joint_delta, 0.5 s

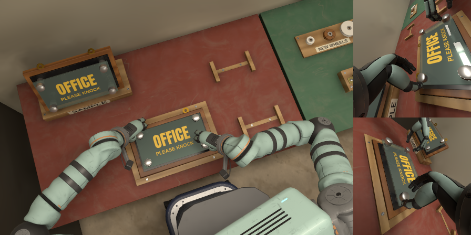R joints 47 34 -55 135 62 -111 86, 359 -20 81, 0 0 -100, 82 58 -1, 34, tips 12 16 105, 18 62 105, 3 62 106. L joints 61 74 -64 118 90 -48 15, 461 180 87, 0 0 -100, -56 83 0, 33, tips 13 -16 104, 18 -62 106, 4 -62 105. Torso joints 219. Base. Camera 235 139 1163, 21 -9 -97, -32 -95 2

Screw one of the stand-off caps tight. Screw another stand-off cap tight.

R513560524481556682232499t500500500i500499500m500500500 L500501500501500500500499t500500500i500499500m500499499 B500500500
